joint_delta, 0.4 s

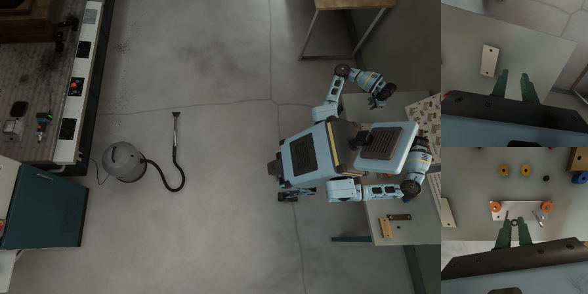R joints 137 8 -96 78 107 -90 56, 528 6 160, -1 0 -100, 22 -98 0, 15. L joints 141 70 -95 114 -78 100 44, 442 368 168, 0 0 -100, 1 100 0, 27. Torso joints 359. Base. Camera -640 -495 1793, -1 35 -94, 100 -4 -2

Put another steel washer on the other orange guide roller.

R452408487430469534501486 L499500499500500499500500 B500500500
